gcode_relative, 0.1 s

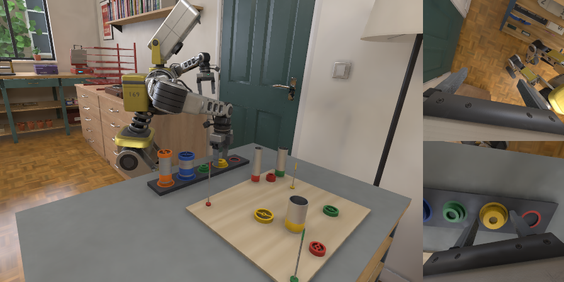R 300 -310 36, 0 0 -100, 59 81 0, 69. L 299 295 226, 11 -13 -98, -74 -68 0, 110. Base. Camera 145 -1204 427, 12 94 -32, 99 -11 4

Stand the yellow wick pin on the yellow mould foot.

T1 G91 G1 X1.5 Y-0.5 Z14.1
